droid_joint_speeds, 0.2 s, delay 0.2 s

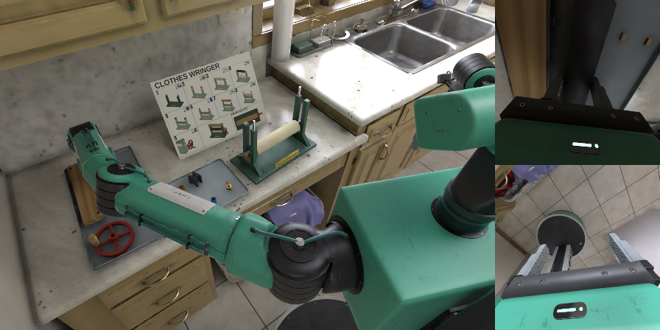R joints 105 63 -78 137 -66 102 -103, 364 -250 279, 0 0 -100, 0 -100 0, 110. L joints 88 55 -115 34 112 -74 -3, 640 726 30, 0 0 -100, 35 -94 -1, 47. Torso joints 589. Base. Camera -145 379 856, 67 -13 -73, -20 -98 0

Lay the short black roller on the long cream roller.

[0.00, 0.00, 0.00, 0.01, -0.01, 0.00, 0.00, 0.00, 0.11, 0.05, -0.08, 0.12, 0.00, -0.01, 0.04, 0.66, 0.002, 0.000, 0.000, 0.00]
